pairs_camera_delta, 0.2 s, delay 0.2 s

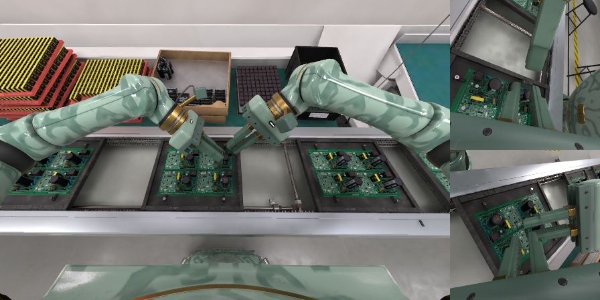R 24 -9 380, -71 56 44, -71 -57 -42, 13. L -19 10 396, 70 57 44, 1 60 -80, 15. Base. Head 0 57. Camera 496, 0 -54 -84

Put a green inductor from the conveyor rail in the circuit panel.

R: position x=-1 y=+0 z=+1 rotation rx=+0.0 ry=+0.1 rz=+0.0 | L: position x=+2 y=+0 z=+0 rotation rx=+0.2 ry=+0.4 rz=-0.1 grip=-10 | base forward=+0 left=+0 turn_left=+0.0
